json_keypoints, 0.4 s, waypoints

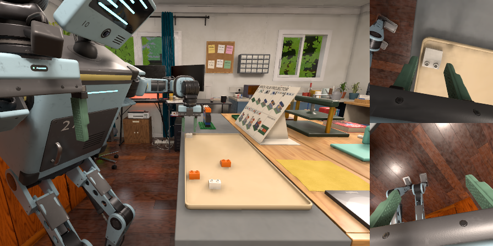R 404 -299 1002, -1 0 -100, 0 -100 0, 110. L 354 371 848, -1 -1 -100, 92 39 -1, 45. Base. Camera 689 -438 1097, -39 89 -24, 91 41 1
{"right": {"points": [404.8, -299.4, 1122.2, 404.0, -233.8, 1002.5, 404.0, -363.8, 1001.9]}, "left": {"points": [355.0, 371.6, 968.1, 383.8, 383.7, 847.8, 323.7, 358.1, 848.5]}, "base": [0.0, 0.0, 0.000]}

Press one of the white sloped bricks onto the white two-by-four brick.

{"right": {"points": [404.8, -299.1, 1122.3, 404.0, -233.6, 1002.5, 404.0, -363.6, 1002.0]}, "left": {"points": [355.2, 371.7, 950.3, 384.0, 383.6, 829.9, 323.6, 358.6, 830.7]}}
